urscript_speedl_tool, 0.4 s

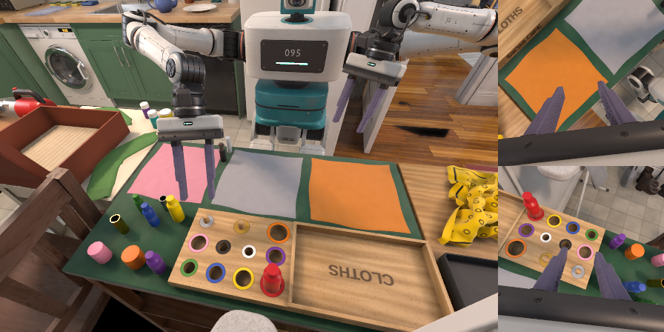R -132 394 318, 2 81 -58, -100 0 -3, 50. L 260 375 537, -25 94 -23, -68 0 73, 62. Base. Camera 553, -3 70 71, 100 5 0

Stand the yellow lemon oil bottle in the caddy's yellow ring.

speedl(in_tool([-0.108, 0.155, -0.068, -0.03, 0.00, 0.05]), a=5) # right
rq_move(162) # right
speedl(in_tool([0.000, 0.000, 0.000, 0.00, 0.00, 0.00]), a=5) # left
rq_move(131) # left
set_base([0.000, 0.000, 0.000])
